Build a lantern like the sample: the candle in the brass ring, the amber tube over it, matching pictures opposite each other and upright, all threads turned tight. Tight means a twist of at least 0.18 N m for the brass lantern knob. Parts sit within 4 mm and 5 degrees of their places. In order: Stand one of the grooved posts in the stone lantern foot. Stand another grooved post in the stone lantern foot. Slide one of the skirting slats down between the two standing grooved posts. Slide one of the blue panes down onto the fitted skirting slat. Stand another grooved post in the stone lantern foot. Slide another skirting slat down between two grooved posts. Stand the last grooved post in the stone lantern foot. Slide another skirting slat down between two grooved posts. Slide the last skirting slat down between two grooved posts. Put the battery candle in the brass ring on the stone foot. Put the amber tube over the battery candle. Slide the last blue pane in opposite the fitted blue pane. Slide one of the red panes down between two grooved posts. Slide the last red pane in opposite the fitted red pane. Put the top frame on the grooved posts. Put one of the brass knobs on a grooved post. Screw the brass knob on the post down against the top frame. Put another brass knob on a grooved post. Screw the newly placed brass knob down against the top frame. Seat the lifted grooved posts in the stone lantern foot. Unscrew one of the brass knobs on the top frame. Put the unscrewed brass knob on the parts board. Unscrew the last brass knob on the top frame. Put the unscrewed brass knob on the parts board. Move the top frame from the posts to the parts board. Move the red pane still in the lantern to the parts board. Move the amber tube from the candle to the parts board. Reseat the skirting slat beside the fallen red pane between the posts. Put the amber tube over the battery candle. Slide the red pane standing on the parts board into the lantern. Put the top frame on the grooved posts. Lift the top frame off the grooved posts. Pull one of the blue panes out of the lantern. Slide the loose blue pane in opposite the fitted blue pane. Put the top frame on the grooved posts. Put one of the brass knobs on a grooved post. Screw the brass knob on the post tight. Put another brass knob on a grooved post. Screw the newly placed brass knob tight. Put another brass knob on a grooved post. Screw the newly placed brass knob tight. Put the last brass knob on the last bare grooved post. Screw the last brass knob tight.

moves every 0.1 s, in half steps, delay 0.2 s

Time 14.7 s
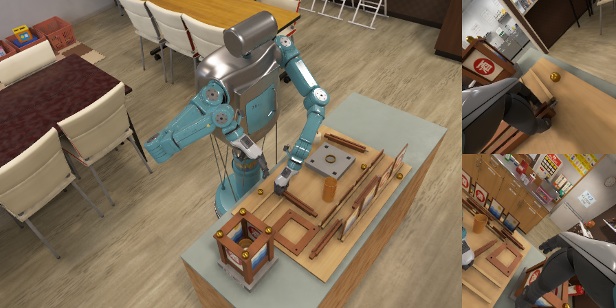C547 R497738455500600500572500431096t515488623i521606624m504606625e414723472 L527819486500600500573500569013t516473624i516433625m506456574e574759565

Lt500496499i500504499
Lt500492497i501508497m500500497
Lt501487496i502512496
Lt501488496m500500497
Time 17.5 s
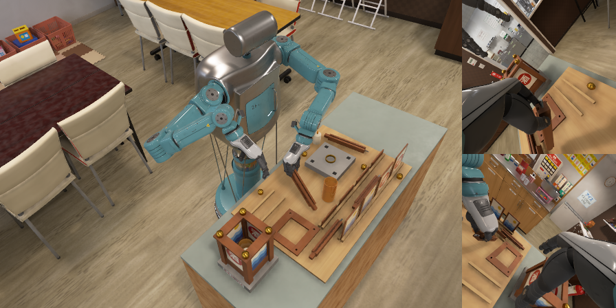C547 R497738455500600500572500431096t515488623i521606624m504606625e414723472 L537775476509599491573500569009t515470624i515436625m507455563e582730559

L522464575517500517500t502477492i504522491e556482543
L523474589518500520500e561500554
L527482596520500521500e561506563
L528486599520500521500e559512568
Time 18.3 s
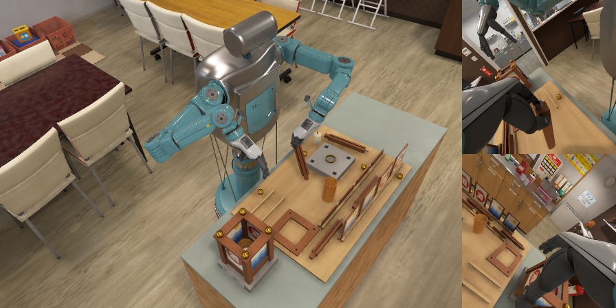C547 R497738455500600500572500431096t515488623i521606624m504606625e414723472 L546766509485598513572502569008t515469624i516438625m507455563e602729579

L565488579520500521500e530514572
L575488572520500521500e524510565
L585490563521500519500
L590488555521500519500
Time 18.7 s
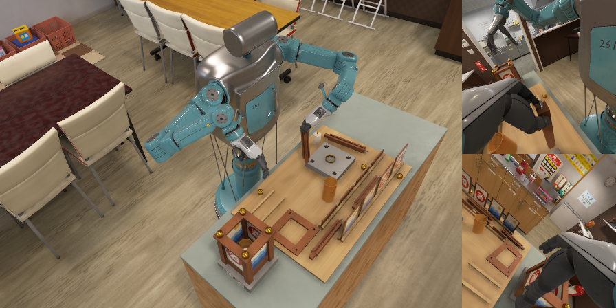C547 R497738455500600500572500431096t515488623i521606624m504606625e414723472 L558763527471592526571503570008t515469624i515438625m507455563e610732594

L592488549519500518500
L591490547519500518500
L583500541517500517500
L569512533514502514500e502494507
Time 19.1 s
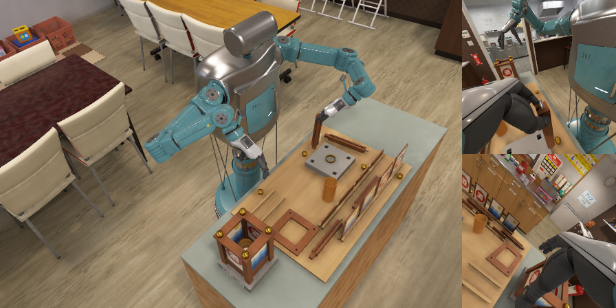C547 R497738455500600500572500431096t515488623i521606624m504606625e414723472 L576760539459583538571503571008t515469624i515438625m507455563e613734605

L545528522508502507500e501496503
R498500499 L524536510506500502500
L507528503
hold
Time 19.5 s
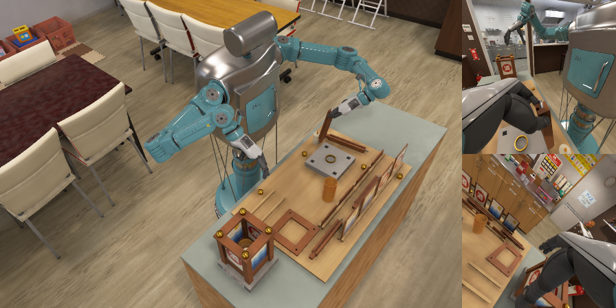C547 R497738455500600500572500431096t515488623i521606624m504606625e414723472 L588764545452576544571504571008t515469624i515438625m507455563e613734607

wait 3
L500500500
hold
hold
L500498500494500493500
L499498502488498487500
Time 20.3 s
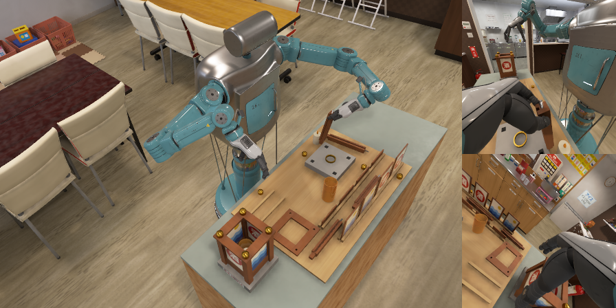C547 R497738455500600500572500431096t515488623i521606624m504606625e414722472 L589766545452575545571503571008t515469624i515438625m507455563e613735607

L499498502485498483500
L499500502487498484500
L498502499
L500504500
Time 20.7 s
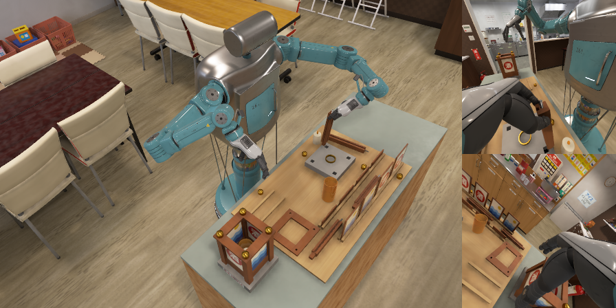C547 R497738455500600500572500431096t515488623i521606624m504606625e414722472 L589766545458582539570502571008t515469624i515438625m507455563e614734610

L500504500500500500500
hold
hold
hold
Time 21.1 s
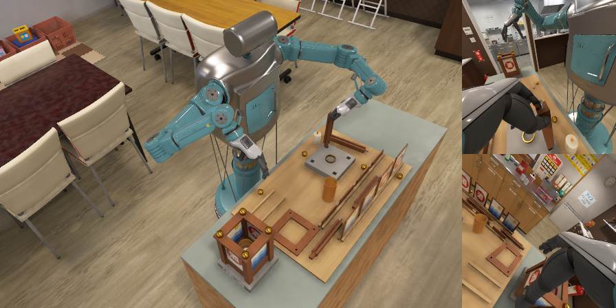C547 R497738454500600500572500431096t515488623i521606624m504606625e414722472 L589767545461585536570501571008t515469624i515438625m507455563e614734612

hold
L503496499
L504494500t503476491i503521492
L504498500
L502504501
hold
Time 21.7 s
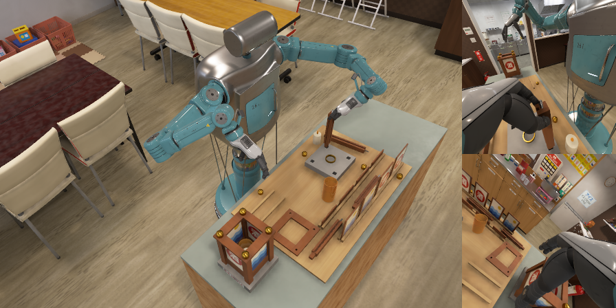C547 R497738455500600500572500431096t515488623i521606624m504606625e414722472 L589766545461585536570501572008t515469624i515438625m507455563e614734612

L500502500
hold
hold
hold
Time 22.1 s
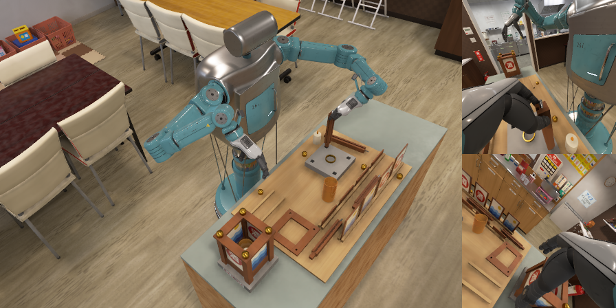C547 R497738455500600500572500431096t515488623i521606624m504606625e414722472 L589767545461585536570501571008t515469624i515437625m507455563e614734612

L497496497
L495494496
L497498497
hold
L500504500
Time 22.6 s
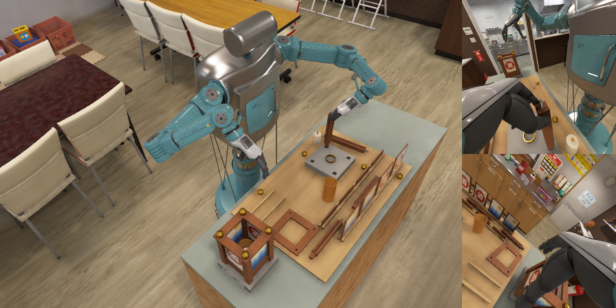C547 R497738455500600500572500431096t515488623i521606624m504606625e414722472 L589766544461585536570501571008t515469624i515437625m507455563e614734611

hold
hold
hold
hold
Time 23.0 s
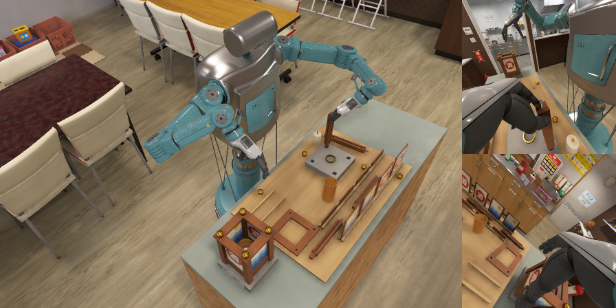C547 R497738455500600500572500431096t515488623i521606624m504606625e414722472 L589767544461585536570501571008t515469624i515437625m507455563e614734611

L502500501
L501500503
L501502503
L500504500
L500506500
L500508500
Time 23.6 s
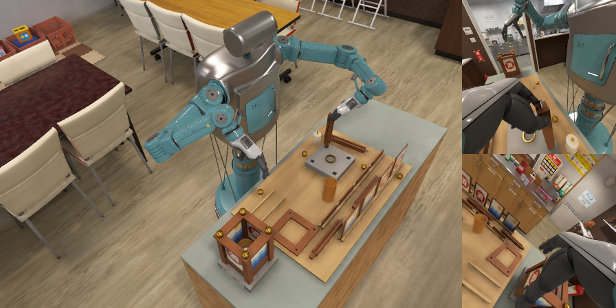C547 R497738455500600500572500431096t515488623i521606624m504606625e414722472 L589767545461585536570501571008t515469624i515437625m507455563e614734612

L500506500
hold
hold
L500500500
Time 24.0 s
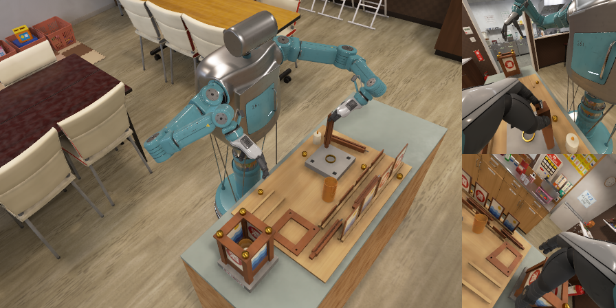C547 R497738455500600500572500431096t515488623i521606624m504606625e414722472 L589769545461585536570501571008t515469624i515437625m507455563e614735612

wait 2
L499508502
L499516504
L499524504
L499526502
L500516500
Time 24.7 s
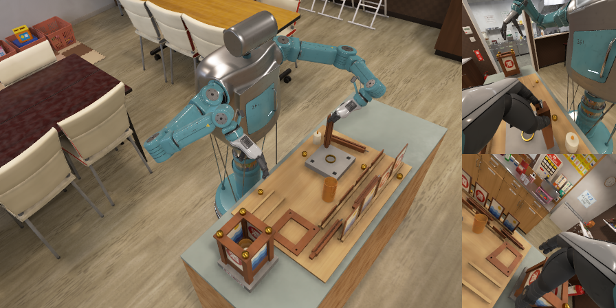C547 R497738455500600500572500431096t515488623i521606624m504606625e414722472 L589771545461585536570501571008t515469624i515437625m507455563e614736612

hold
L500502500
hold
Lt502482494i503516494
Lt501494499i501506499
Lt500501500i500499500
Lt500501500i500499500
Lt500502500i500499500
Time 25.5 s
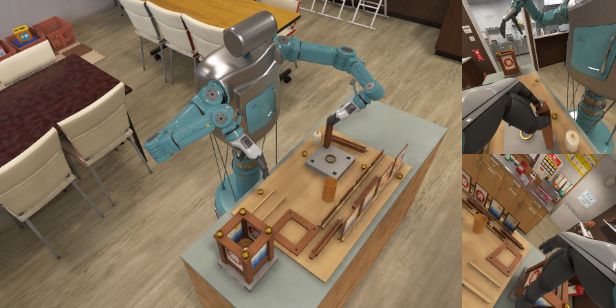C547 R497738455500600500572500431096t515488623i521606624m504606625e414722472 L589774545461585536570501571008t515469624i515437625m507455563e614737612

Lt500502500i500498500
Lt500506500i500495500m500500502
Lt500507500i500493500m500501506
Lt500505500i500496500
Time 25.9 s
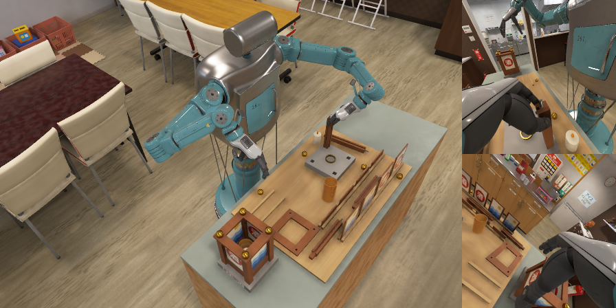C547 R497738455500600500572500431096t515488623i521606624m504606625e414722472 L589774545461585536570501571013t515472624i515434625m507455563e614737612

Lm500500506
Lm499500506
hold
hold
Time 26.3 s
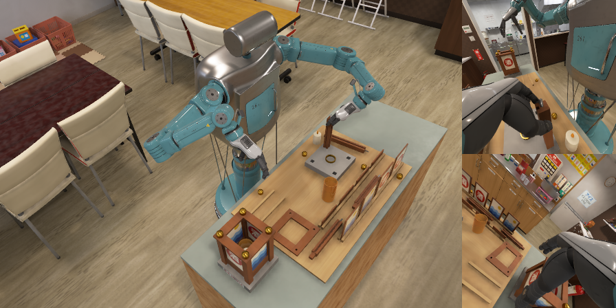C547 R497738455500600500572500431096t515488623i521606624m504606625e414722472 L589774545461585536570501571021t515478624i515429625m507456570e614737612

L500468500m500500502e504478500
L506442500499500497500
L537448498495498491500
L571474495490496487500
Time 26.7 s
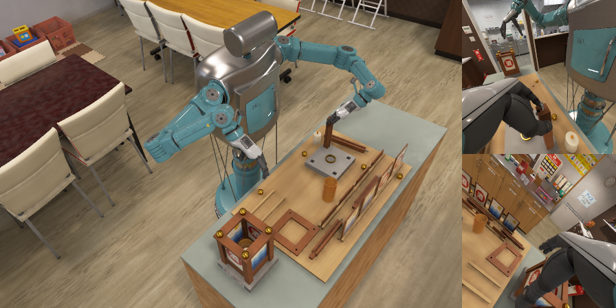C547 R497738455500600500572500431096t515488623i521606624m504606625e414722472 L589770545461585536570501571021t515478624i515429625m506457574e614736612

L592492495485494483500
L598506496484494481500
L594524496483494478500
L586544495482494476500
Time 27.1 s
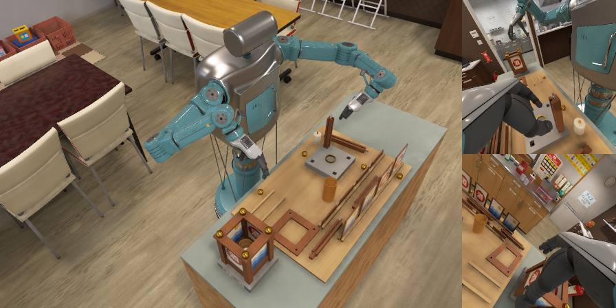C547 R497738454500600500572500431096t515488623i521606624m504606625e414722472 L605765544469591528568501574021t515478624i515429625m506457574e615731612

L570568497482494476500e500514515
L554584500482494476500e499524523
L539596500483494478500e497534529
L526598499484494481500
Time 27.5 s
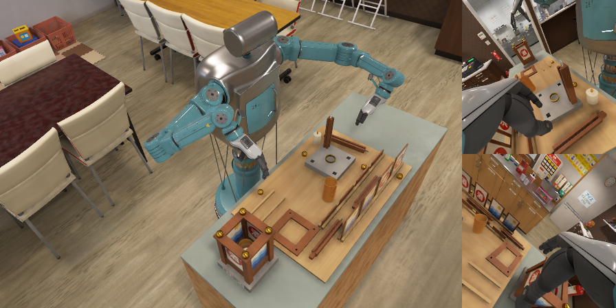C547 R497738454500600500572500431096t515488623i521606624m504606625e414722472 L622776543484598514564500577021t515478624i515429625m506457574e615732613

L519598501486494482500
L514590501489496485500
L508578501493498491500
L504562500495498496500
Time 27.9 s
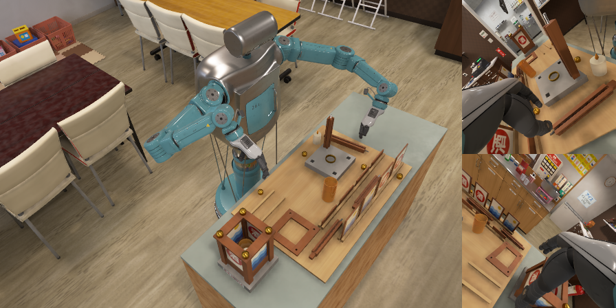C547 R497738454500600500572500431096t515488623i521606624m504606625e414723472 L628797542497600503561499579021t515478624i515429625m506457574e614740619

L503536499
L500512500
hold
hold
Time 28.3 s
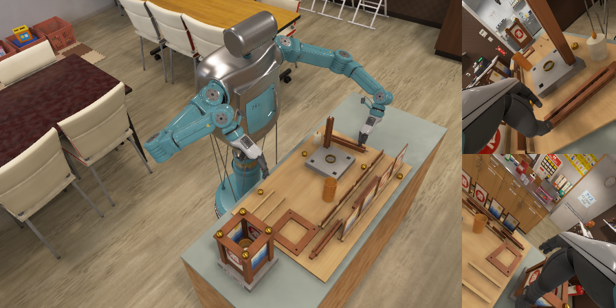C547 R497738454500600500572500431096t515488623i521606624m504606625e414723472 L629808542500600500560500580021t515478624i515429625m506457574e612746619

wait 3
L500522500
L498544499
L498554499
L498548499e494514483
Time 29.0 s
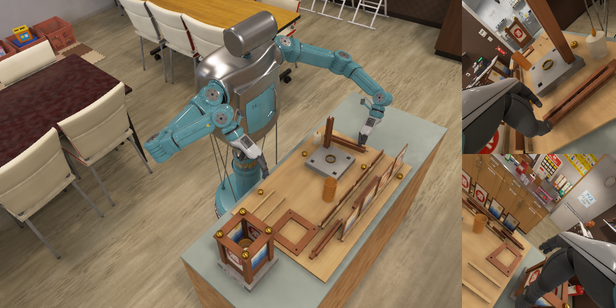C547 R497738455500600500572500431096t515488623i521606624m504606625e414723472 L629811542500600500560500580021t515478624i515429625m506457574e611747619

L500530500e496506488
L500510500
hold
Lt500497500i500503500
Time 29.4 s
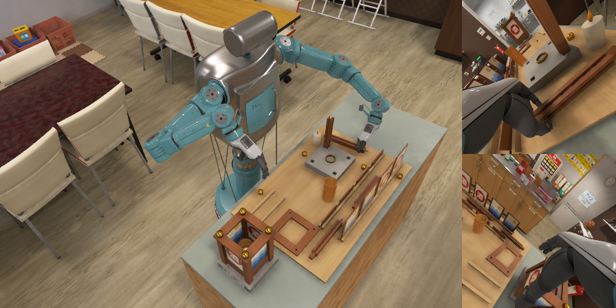C547 R497738455500600500572500431096t515488623i521606624m504606625e414722473 L629819542500600500560500580021t515478624i515429625m506457574e610750616

Lt500495500i500505500
Lt500495500
Lt500496500i500505500
Lt500496500i500505500
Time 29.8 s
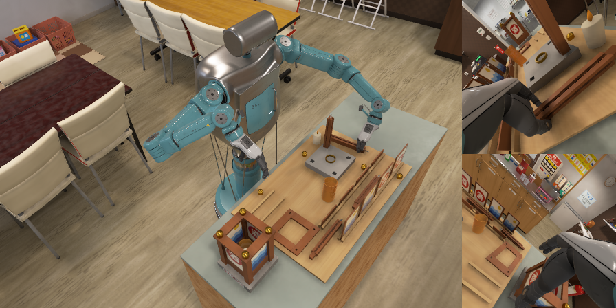C547 R497738455500600500572500431096t515488623i521606624m504606625e414722473 L629819542500600500560500580016t515475624i515432625m506457574e610751616

Lt500496500i500505500
Lt500499500i500503500
Lt500496499i500505499m500500499
Lt500490497i501510497m500500497
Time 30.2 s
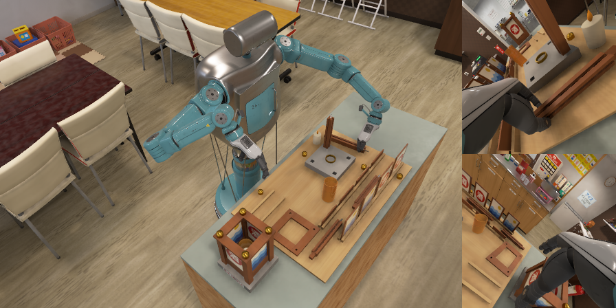C547 R497738455500600500572500431096t515488623i521606624m504606625e414722473 L629819542500600500560500580011t515472625i515436626m506456574e610750616

Lt501486496i502513496
Lm500500497
Lt501486496i502514495m500500497
Lm500500497
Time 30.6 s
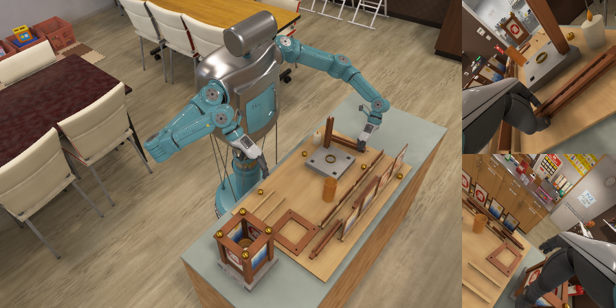C547 R497738455500600500572500431096t515488623i521606624m504606625e414722473 L629819542500600500560500580009t515470624i515437626m506456572e610750616

Lm500500497
hold
L500494500m500500497
L497466503501502498500
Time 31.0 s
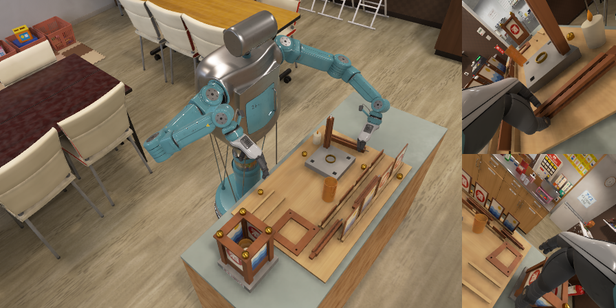C547 R497738455500600500572500431096t515488623i521606624m504606625e414722473 L629819542500600500560500580009t515470624i515437625m506456568e610750616

L491434505499502497500m500500497
L485416511497500497500
L481412516m500500497
L475416520499500497500
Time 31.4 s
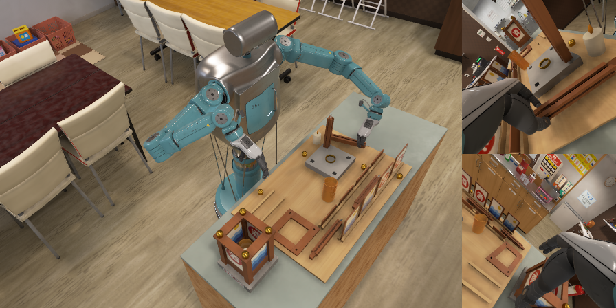C547 R497738454500600500572500431096t515488623i521606624m504606625e414722473 L628810543502600499561500579009t515470624i515437625m506456565e611747620

L469418524e506460550
L466420527498500499500e504460549
L467420524498500499500
L476422516
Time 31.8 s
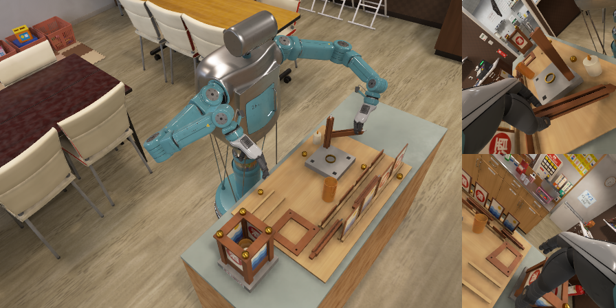C547 R497738454500600500572500431096t515488623i521606624m504606625e414722473 L622792548504600498560499580009t515470624i515437625m506456563e613739631

L488428508
L497454503
hold
hold
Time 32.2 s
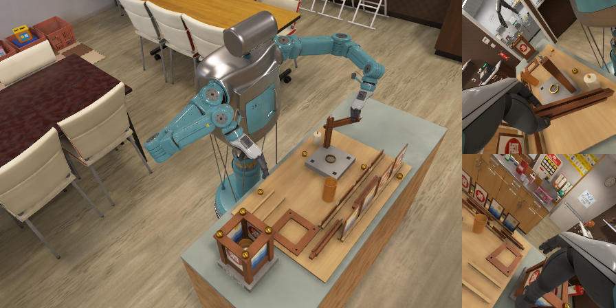C547 R497738455500600500572500431096t515488623i521606624m504606625e414723472 L618776551505600497560499580009t515470624i515437625m506456563e613733637

hold
hold
hold
hold
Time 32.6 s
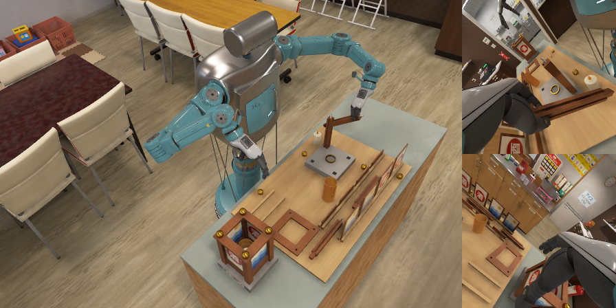C547 R497738455500600500572500431096t515488623i521606624m504606625e414723472 L618775551504600498560499580009t515470624i515437625m506456563e613732637

L494464498492510499500t503479493i504519493m500499500
L489428496483522500500t503477492i504522492
L484408496478528500500
L483404495478530500500t503477492e503474497
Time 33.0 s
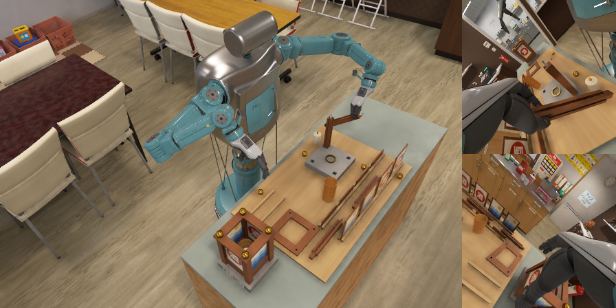C547 R497738454500600500572500431096t515488623i521606624m504606625e414723472 L617771550505600493564502576009t515470624i516437625m506456563e613732637

L483402493478530500500
L481404493478530500500
L478406491477530499500
L476408490477532499500
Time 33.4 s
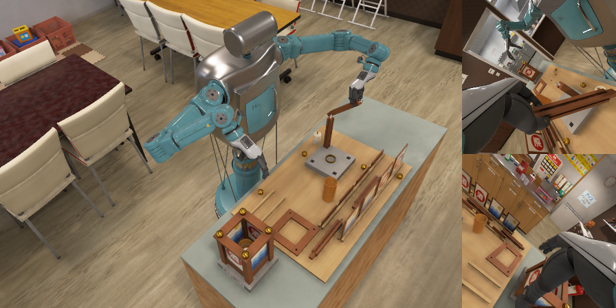C547 R497738455500600500572500431096t515488623i521606624m504606625e414723472 L613750549501597476579513559008t515470624i516437625m506455563e614727636

L477412489478532500500
L475418488478530500500
L471422486477530499500e503480465
L465426484477530499500e502478462
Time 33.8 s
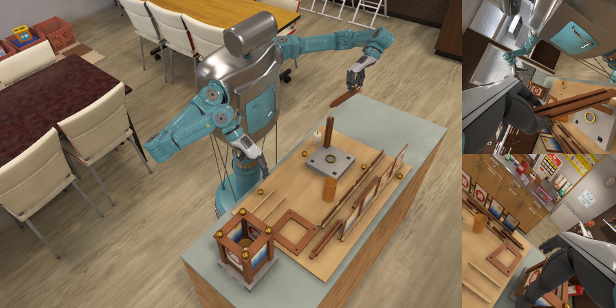C547 R497738455500600500572500431096t515488623i521606624m504606625e414723472 L608731546495592461591521536008t515470624i516437625m506455563e615724630

L460432482478530500500e501480460
L453444477478530500500e500488457
L443464469477532499500e499498459
L432484465477532499500e498506461
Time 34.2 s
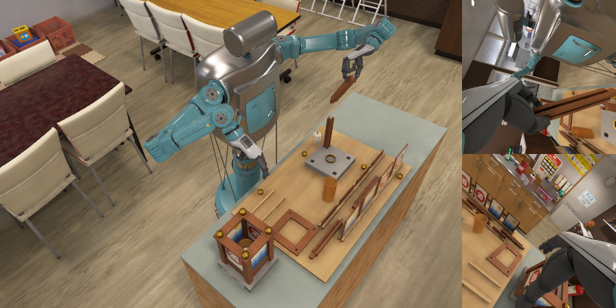C547 R497738455500600500572500431096t515488623i521606624m504606625e414722473 L600715542485584448596525512008t515470624i516437625m506455563e616719622

L430510464478530500500
L436532466478530502500t504477492
L444552472476530501500
L454564475477530499500
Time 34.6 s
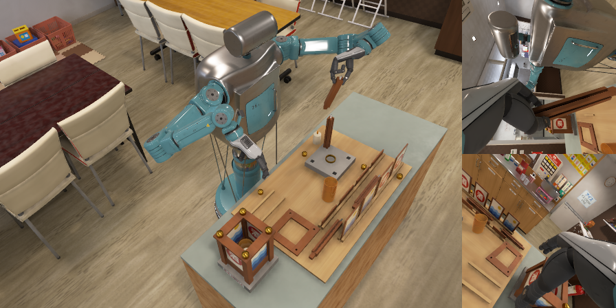C547 R497738454500600500572500431096t515488623i521606624m504606625e414723472 L585713534472575440596524485008t515470624i516437625m506455563e615721614

L462576481477532499500
L470586484477532499500e489556485
L475596486478530500500e487556489
L481600488478530500500e484558487
